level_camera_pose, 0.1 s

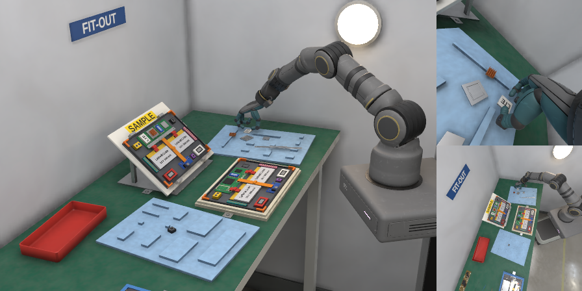R 83 748 1797, -3 100 -7, -90 1 44, 15, tips 14 20 90, 14 59 91, 6 36 62. Base. Camera 764, -1 41 91, 100 3 0
R521687699497600493410501544015t500500500i500500500m500500500 B500500500

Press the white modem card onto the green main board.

Rt500499501i501500500
